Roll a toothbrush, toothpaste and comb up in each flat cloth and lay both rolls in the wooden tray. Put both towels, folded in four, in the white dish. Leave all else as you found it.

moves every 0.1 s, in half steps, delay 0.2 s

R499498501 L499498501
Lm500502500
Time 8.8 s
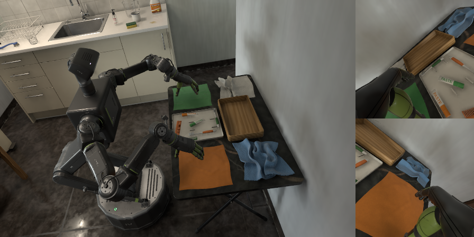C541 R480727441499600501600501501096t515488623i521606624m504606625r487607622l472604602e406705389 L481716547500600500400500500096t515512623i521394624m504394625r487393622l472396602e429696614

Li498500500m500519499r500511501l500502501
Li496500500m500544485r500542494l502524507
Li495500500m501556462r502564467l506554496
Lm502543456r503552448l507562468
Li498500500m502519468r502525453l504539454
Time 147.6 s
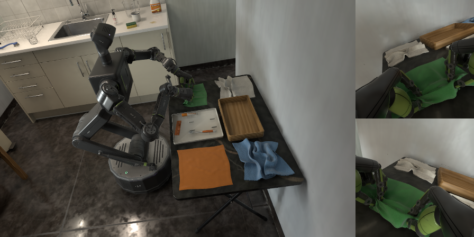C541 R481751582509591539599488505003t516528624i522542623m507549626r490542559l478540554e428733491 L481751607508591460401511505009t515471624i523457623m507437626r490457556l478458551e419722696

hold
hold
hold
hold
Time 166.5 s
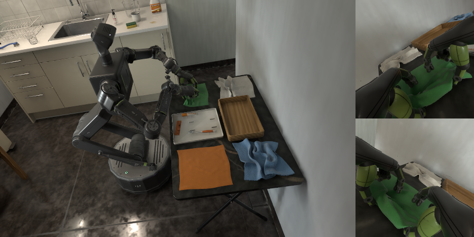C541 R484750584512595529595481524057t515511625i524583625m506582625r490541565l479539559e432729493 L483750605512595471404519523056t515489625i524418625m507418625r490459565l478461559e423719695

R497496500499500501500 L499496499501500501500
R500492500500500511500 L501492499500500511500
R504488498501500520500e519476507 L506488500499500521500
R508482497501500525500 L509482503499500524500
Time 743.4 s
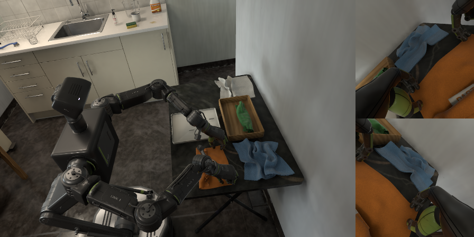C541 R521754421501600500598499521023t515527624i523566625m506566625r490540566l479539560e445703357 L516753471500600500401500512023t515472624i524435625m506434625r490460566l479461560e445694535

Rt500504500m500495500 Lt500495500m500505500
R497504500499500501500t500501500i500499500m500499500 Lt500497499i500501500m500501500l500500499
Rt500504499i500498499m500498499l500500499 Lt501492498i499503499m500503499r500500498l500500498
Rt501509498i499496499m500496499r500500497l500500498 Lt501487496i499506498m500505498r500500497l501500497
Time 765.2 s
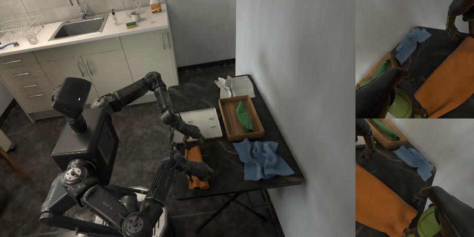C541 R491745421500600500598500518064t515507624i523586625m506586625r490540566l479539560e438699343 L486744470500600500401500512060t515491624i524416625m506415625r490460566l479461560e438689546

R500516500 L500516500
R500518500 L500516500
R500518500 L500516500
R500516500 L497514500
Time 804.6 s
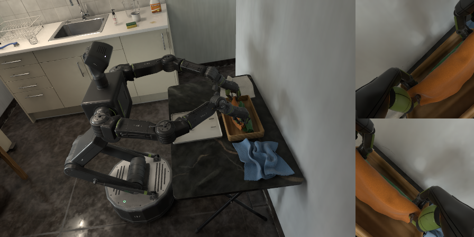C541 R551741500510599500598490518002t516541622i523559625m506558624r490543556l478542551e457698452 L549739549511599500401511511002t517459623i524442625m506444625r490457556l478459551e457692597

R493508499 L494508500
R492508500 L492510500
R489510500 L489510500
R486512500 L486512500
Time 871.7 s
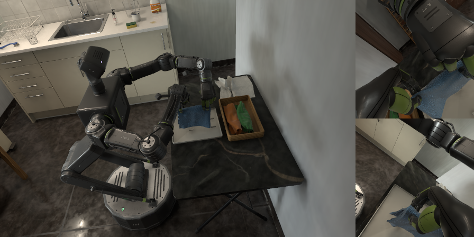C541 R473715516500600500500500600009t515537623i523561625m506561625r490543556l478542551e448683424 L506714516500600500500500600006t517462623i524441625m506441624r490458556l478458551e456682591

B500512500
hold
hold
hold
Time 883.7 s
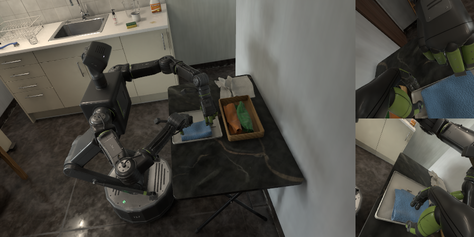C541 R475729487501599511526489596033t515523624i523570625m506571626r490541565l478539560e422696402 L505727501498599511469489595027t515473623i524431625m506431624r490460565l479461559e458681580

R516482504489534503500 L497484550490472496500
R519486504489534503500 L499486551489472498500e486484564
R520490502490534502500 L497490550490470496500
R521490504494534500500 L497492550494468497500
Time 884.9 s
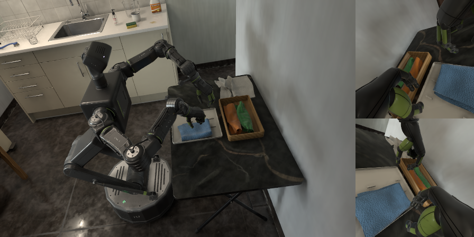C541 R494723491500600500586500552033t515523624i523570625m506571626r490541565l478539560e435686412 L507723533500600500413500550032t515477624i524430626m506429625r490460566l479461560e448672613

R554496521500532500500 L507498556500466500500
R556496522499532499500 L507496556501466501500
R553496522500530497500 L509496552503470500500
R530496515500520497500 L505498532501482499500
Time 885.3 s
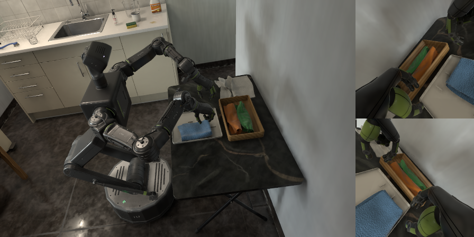C541 R506723495499600500596501529033t515523624i523570625m506571626r490541565l478539560e443685422 L509723545500600499403500525032t515477624i524430626m506429625r490460566l479461560e445670618

R509498505 L500498511
hold
hold
hold
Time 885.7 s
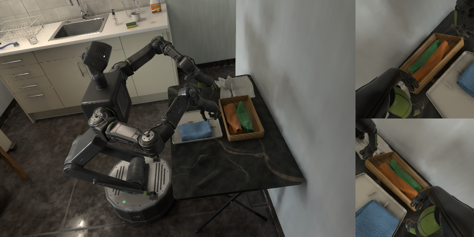C541 R510723497500600500598500521033t515523624i523570625m506571626r490541565l478539560e446684426 L510723550500600500402500517032t515477624i524430626m506429625r490460566l479461560e444670619

hold
R499498499 L499498499
hold
L499498499
hold
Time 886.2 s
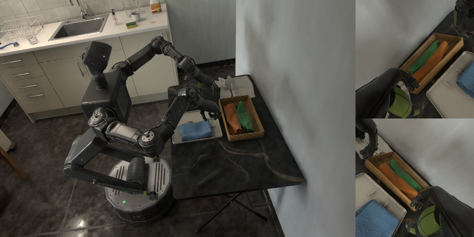C541 R510723497500600500598500521033t515523624i523570625m506571626r490541565l478539560e446684426 L510723549500600500402500518032t515477624i524430626m506429625r490460566l479461560e444670619

hold
B500503500
B500511500
B500522500
B500533500
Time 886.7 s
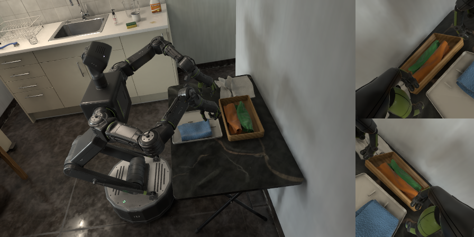C541 R510723498500600500598500521033t515523624i523570625m506571626r490541565l478539560e446684428 L510723550500600500402500518032t515477624i524430626m506429625r490460566l479461560e444670621

B500543500
B500551500
B500557500
B500562500
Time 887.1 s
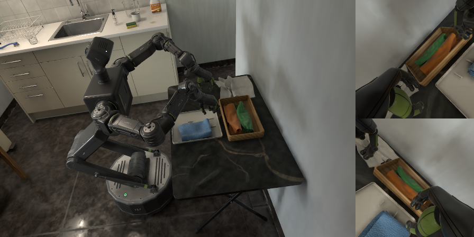C541 R510723517500600500598500521033t515523624i523570625m506571626r490541565l478539560e446684446 L510723569500600500402500517032t515477624i524430626m506429625r490460566l479461560e444670639

B500563500
B500562500
B500560500
B500555500
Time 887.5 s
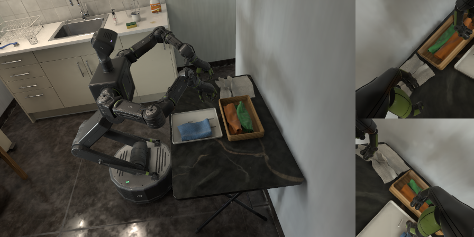C541 R510723544500600500598500521033t515523624i523570625m506571626r490541565l478539560e446684473 L510723597500600500402500518032t515477624i524430626m506429625r490460566l479461560e444670666

B500548500
B500539500
R498498493 B500529500
B500518500
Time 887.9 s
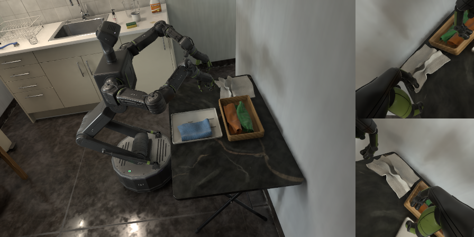C541 R510723566500600499598500521033t515523624i523570625m506571626r490541565l478539560e446684494 L510723619500600500402500518032t515477624i524430626m506429625r490460566l479461560e444670687

hold
hold
R503500497t500501500i500499500m500498500 L501500496t500499500i500502500m500501500 B500500500
R520512511t500504499i500498499m500498499 L523516499t500496500l500500499
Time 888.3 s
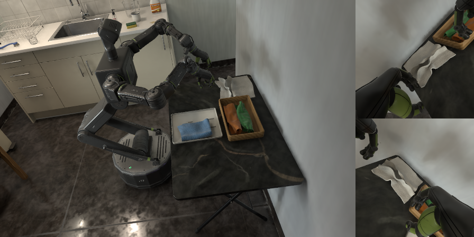C541 R510723570500600500598500521033t515523624i523570625m506571626r490541565l478539560e446684499 L510723622500600500402500518032t515477624i524430626m506429625r490460566l479461560e444670692

R542526526500498500500t500508498i500496499m500496498r500500498l501501498 L544534503t500492499i500505499m500503499r500500498l500500498
R550534525t500502500i500499500m500499500r500500501l501500500 L551540501500502500500t500499500i500500499m500501500r499500500l501500500
R549534518t500504500i500498500m500498500r500500499l500500499 L549538497t500502500i500499500
R543532513501498499500t501506499i500497500m500496500r500500497l500500497 L542532496r500500501l500500501
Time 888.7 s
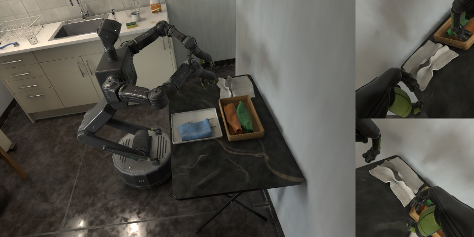C541 R518728574500600500598500522024t515528623i523567625m506568624r490541565l479539559e449687505 L518729622500600500402500518024t515471624i524433625m506432625r490460565l479461559e447674688

R541530509t500497500i500501500m500501500r500500501l500500501 L537530496
R538530506t500495501 L535528498501502499500
R535530503500498500500r500500502l500500502 L534528499
R534530502r500500501 L530526498e513518474
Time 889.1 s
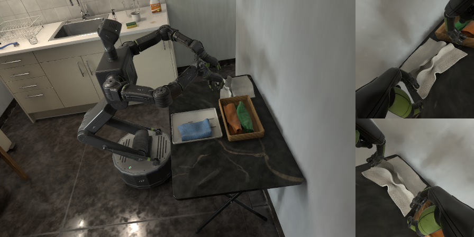C541 R528735576500600500597500523025t515528624i523567625m506568625r490540565l479539559e453691512 L528736622500600501402500519029t515475624i524431625m506431625r490460566l478461560e451680682

R534530502 L527522498499502499500e512516476
R531528502500500497500 L524520498e509518479
R524528501500498497500 L518520498e508516480
R514514500 L511508500
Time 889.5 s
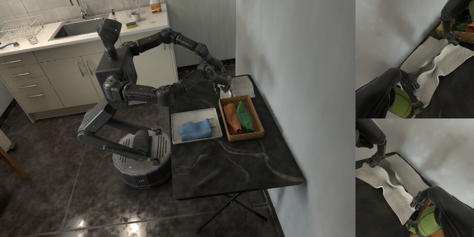C541 R536743577500600500597500524029t515525625i523569625m506569625r490540566l478539559e455695518 L534742621499600500402499520029t515475624i524431625m506431625r490460566l478461560e454684677

hold
hold
L497498500
R499500501
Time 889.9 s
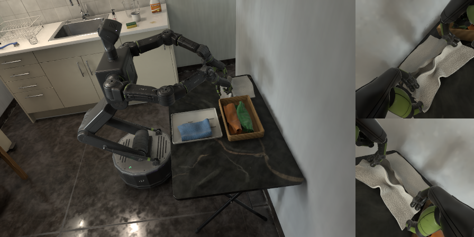C541 R538745577501600500597499525029t515525625i523569625m506569625r490540566l478539559e455696519 L536744621500600500402500520029t515475624i524431625m506431625r490460566l478461560e454684676

R502510504 L500510500
R504522507 L501522499
R503526506 L500526500
R500522506500500500500 L500522500
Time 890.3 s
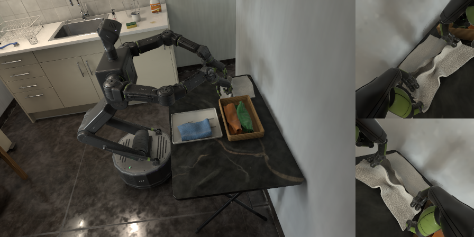C541 R538747577500600500597499524029t515525625i523569625m506569625r490540566l478539559e455697521 L536746621500600500402500520029t515475624i524431625m506431625r490460566l478461560e454686675

R499516501 L497518500
R499514501 L497514500
R499512501 L496514502
R499510501 L496516502
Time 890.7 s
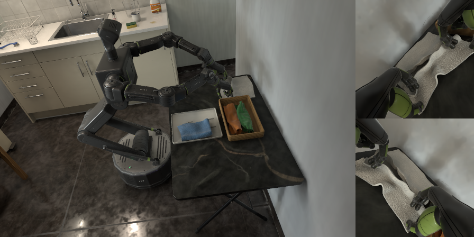C541 R539752578500600500597500524029t515525625i523569625m506569625r490540566l478539559e455700522 L537750621501600500402501520029t515475624i524431625m506432625r490460566l478461560e455688675

L497512503501502501500m500499501
L496510502
hold
Rm500500501 Lm500498502
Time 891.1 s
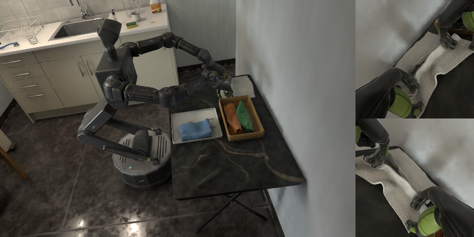C541 R539753578501600500597499524029t515525625i523568625m506569625r490540566l478539559e455701522 L537751621501600500402501521029t515475624i524431625m506432624r490460566l478461560e455689675

Rt500506500i500496501m500496501 L496508502500498500500
L493506502501498493500m500498503
Ri500495500m500494500 L490504502501500484500
Rt500503499m500498499 L490502502499500480500
Rt501509497i500495498m500495498r500500498l501500499 L492500500501500479500m500497502
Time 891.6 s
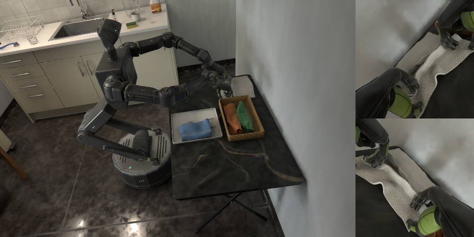C541 R539753578501600500597499524021t515529625i523565626m506566626r490540566l478539559e455701523 L536751621506600501402506520029t515475624i524431625m506432625r490460566l478461560e454688677

Rt501514496i499493498m500493497r500500497l501500497 L493500499501500479500
Rt501514496i499493498 L493498499499500477500e492508520
Rr500500497 L493496499499502477500m500499500
Ri500496499m500497499r500500497l501500497 L491496497499502477500
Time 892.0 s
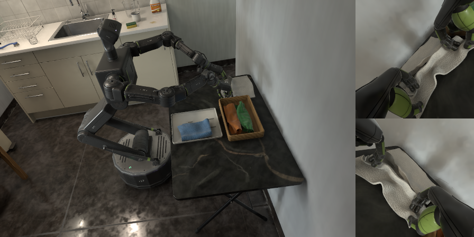C541 R539753578500600500597500524005t516539622i523559624m506559623r490540564l479539558e455701523 L536751621522597501405522520029t515475624i524431625m506430627r490460566l478461560e452690682

Rt501507498 L493498499499500477500m500500499
Rr500500497 L493498499499500477500m500501499
Rt500508497i499495499m499496499r500500497l500500498 L496498499500500486500m500501499
Rl500500498 Lm500501499
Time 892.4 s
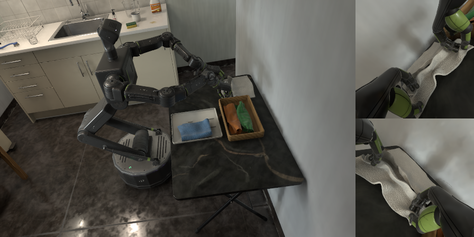C541 R539753578500600500597500524003t516540622i523559624m507558623r490540561l479539555e455701522 L535750621539592500410538521030t515475624i524431625m506430626r490460566l478461560e450694686

Rr500501498l500501498 Lt500501501
Rt501509497i499495498m500496499r500501498
Rl500501499
Rr499501499l500501499
Ri500494499
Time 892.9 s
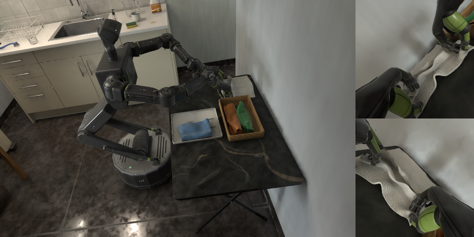C541 R539753578500600500597499524003t516540622i523558624m506557624r490541557l479541551e455701522 L535750620542591500411541521028t515475625i524431625m506431625r490460566l478461560e450695686

Rr499501499l500501499
R496498499r500502499 L497500500
R490492496t500510496m500495498 L489500500t500502500
R481488493e495486479 L480500501
R477486492e495488476 L475498501t501503500e496496507
R476488494 L475498501
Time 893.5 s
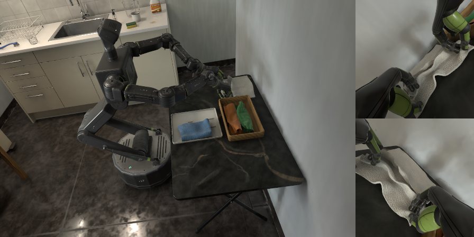C541 R537753578500600500597500524003t516539623i524557625m506557624r490543556l478541551e455699520 L534750620542591500411541521027t515474624i524431625m506431625r490460566l478461560e449695687

R476494494 L476498502t501504500
R476496494 L476500502
R476496494 L477500501
R476494494 L476498499
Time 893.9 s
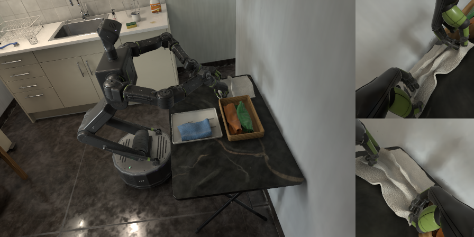C541 R533751576501600500597499524003t516539623i524557625m506557624r490543556l478541551e453699515 L529750621542591500411541521029t515475624i524431625m506431625r490460566l478461560e448695690

R476496494 L475498501t500503501
R474496495 L475500501t500503501
R474496495 L477500501
R474496495 L476500499
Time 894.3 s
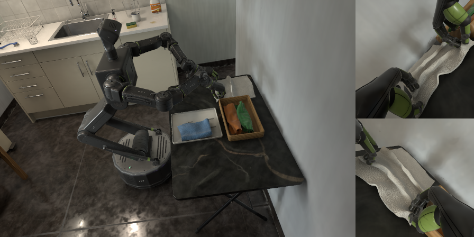C541 R527751575501600500597499524003t516539623i524557625m506557624r490543556l478541551e451699510 L524750621542591500411541521029t515475624i524431625m506431625r490460566l478461560e447695692

R473498494 L475500501e496496507
R474498495 L477500501
R484498496 L486500500
L494500500
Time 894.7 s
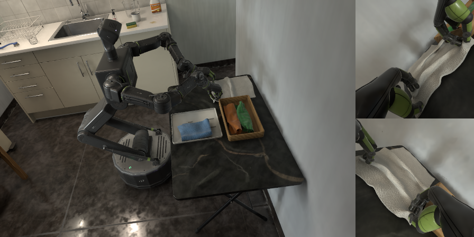C541 R522750574501600501597499524003t516539623i524557625m506557624r490543556l478541551e449699506 L519750621542591500411541521029t515475624i524431625m506431625r490460566l478461560e446695694

hold
hold
Lt500504501
L499500501500500497500
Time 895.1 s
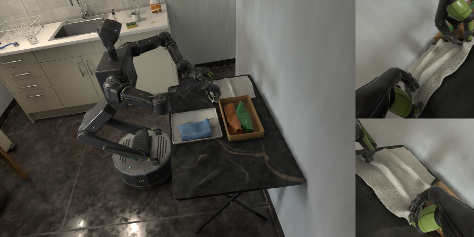C541 R521750574500600500597500524003t516539623i524557625m506557624r490543556l478541551e449699506 L518750621542591500411541521029t515475624i524431625m506431625r490460566l478461560e446695694

R497498500 L494498500500498492500
R494498500 L492498500499496483500
R493498499 L489498500498496479500
R491498497 L486498500497496480500t500503500
R489498498 L486498500498498487500
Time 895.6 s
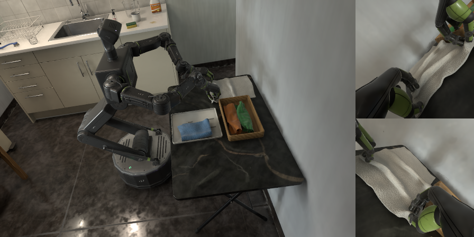C541 R520750574500600500597500525003t516539623i524557625m506557624r490543556l478541551e449699505 L517750621550587501415549519029t515475625i524431625m506431625r490460566l478461560e445699695

R487498499 L486500500
R487498499e498494496 L484500499
R484498499e498492496 L483498501
R480496498 L480498501
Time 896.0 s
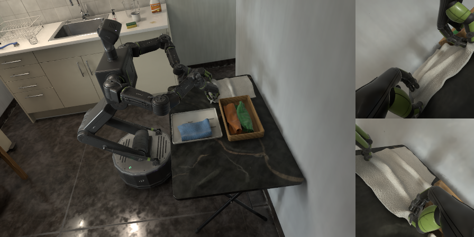C541 R518750573500600500597500524003t516539623i524557625m506557624r490543556l478541551e448698504 L514749621556583501418555517029t515475624i524431625m506431625r490460566l478461560e444701696

R477498498 L477500501
R476498499t500511497 L476500499
R474498498 L476498499
R472498498i499494498 L473498499e499496504
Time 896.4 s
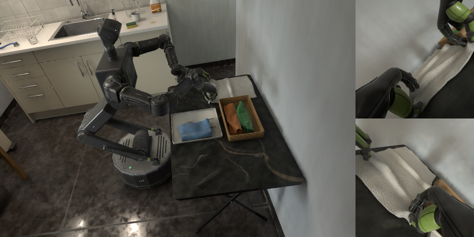C541 R514750573500600501597499524003t516539623i524557625m506557624r490543556l478541551e447698501 L510749621556583501418555517029t515475624i524431625m506431625r490460566l478461560e443701697

R472498498t500511496i498493498m499494498 L472498501
R469498498 L469500501
R469498498t500512496 L470500499
R480498501i499492497 L480498498t500502500
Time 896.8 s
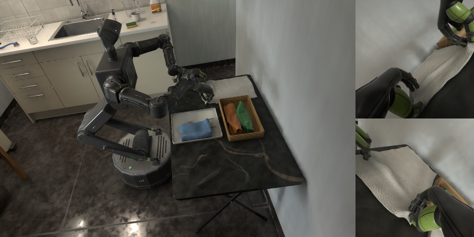C541 R508750573500600501597499524003t516540623i524558625m506557624r490543556l478541551e445699498 L504749622556583501418555517030t515476624i524431625m506431625r490460566l478461560e442701699

L493498499
hold
R499498499m500493497
hold
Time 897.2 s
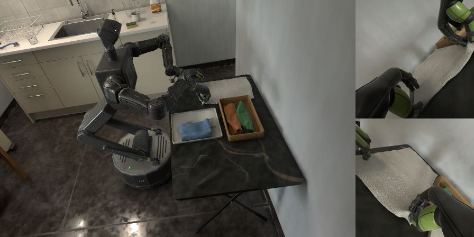C541 R505750573500600501597500524002t516540623i524557625m506557625r490543556l478541551e444699497 L501749621556583501418555517030t515476624i524431625m506431625r490460566l478461560e441702699

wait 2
L501500501499500510500t500501501
L504502501499498521500
L507502501499498527500
L507502501499498527500e507474496
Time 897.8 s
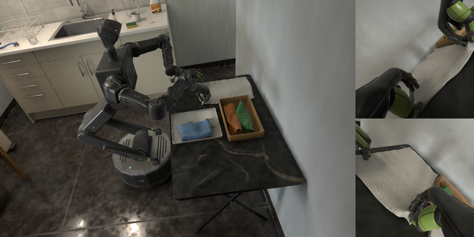C541 R505750572500600501597500524002t516540623i524557625m506556625r490543556l478541551e444699497 L501750622551586500415550517029t515475624i524431625m506431625r490460566l478461560e442700699

L504502501499498524500
L504502501499498524500
L504502501499498527500
L504502501499500527500e507474493
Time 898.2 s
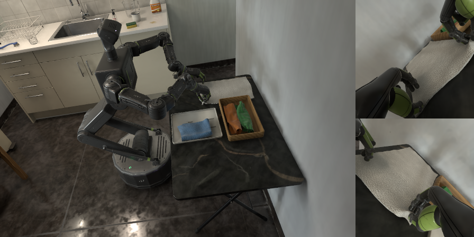C541 R505750572500600501597500524002t516540623i524557625m506556625r490543556l478541551e444699497 L502751622534594501407533516028t515474625i524431625m506431625r490460566l478461560e443695698

L504504501499500524500t499504500
L504504501499498524500
L503504500501498525500
L503504500499498524500
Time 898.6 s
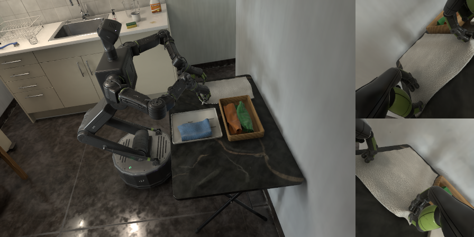C541 R505750572500600501597500524002t516540623i524557625m506556625r490543556l478541551e444699497 L503752622514599500402514515028t515474624i524431625m506431625r490460566l478461560e445691696

L501502501499498516500
hold
hold
Lt501502500
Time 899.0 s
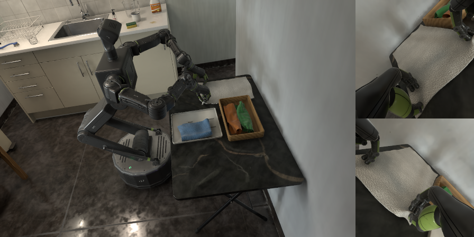C541 R505750572500600501597500524002t516540623i524557625m506556625r490543556l478541551e444699497 L503752622500600500401500514030t514476624i524431625m506431625r490460566l478461560e446689694

Lt501496500i500505500m500505500
Lt501495500
Li500505500
Lt500495500i500504500m500504500
Lt500498500i500501500m500500501
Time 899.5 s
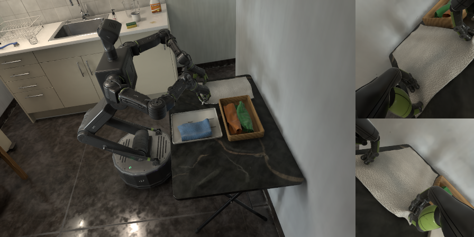C541 R505750572500600501597500524002t516540623i524557625m506556625r490543556l478541551e444699497 L503752622500600500401500514023t515473624i524435626m506435625r490460566l478461560e446689694

Lt500494498i500503499m500503499r500500499l501500499
Lt501488497i499507498m500506498r500500497l501500497
Lt501485495i499509497m500508497
Li499507498r500500497
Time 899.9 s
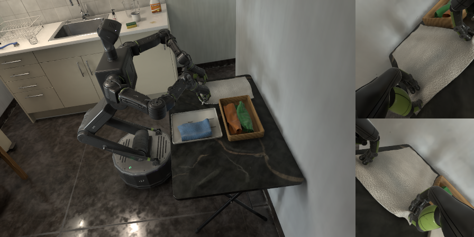C541 R505750572500600501597500524002t516540623i524557625m506556625r490543556l478541551e444699497 L503752622500600500401500514016t515469624i524438625m506438625r490460566l479461559e446689694

Lt501493498r500500497l501500497
Lt501496500i499503500m500501500
Lt500498500r500500497
Lt500496499m500502500r500500497l500500498
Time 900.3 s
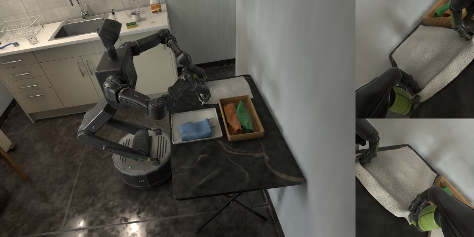C541 R505750572500600501597500524002t516540623i524557625m506557625r490543556l478541551e444699497 L503752622500600500401500514003t516461622i523442624m506443623r490460562l479461556e446689694

Lt501492497i499506498m500505499
Lt501491497r500499497l500499498
Li500507498
Lt501491497m499504498
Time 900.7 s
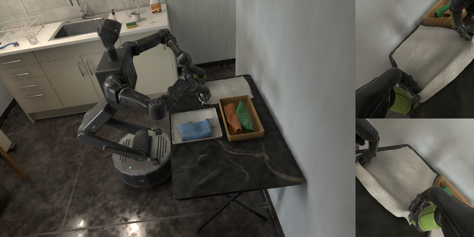C541 R505750572500600501597500524002t516540623i524557625m506557625r490543556l478541551e444699497 L503752622500600500401500514002t515461622i523443624m507444624r491460558l479460553e446689694

Lr499499499l500499499
Lt501490497m499505498
Lr499499499
Lr500499499l500499499
Li498507498
Lr500499499
Lt501490496
Lt501489496m500505498
L497498500
R496490499 L497488500
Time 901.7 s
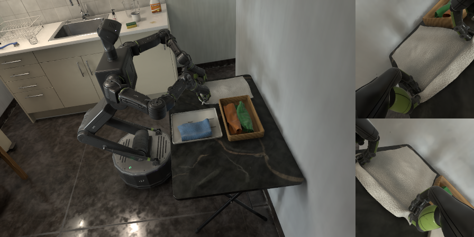C541 R505750572500600501597500524002t516540623i524557625m506557625r490543556l478541551e444699497 L503752622500600500401500513002t515461623i523444625m506445624r490457556l478458551e446689694

R494482497500502500500 L497476500
R493474496 L497464500i499508497
R491470497500502500500 L496460499
R493466496 L496458499e499472499
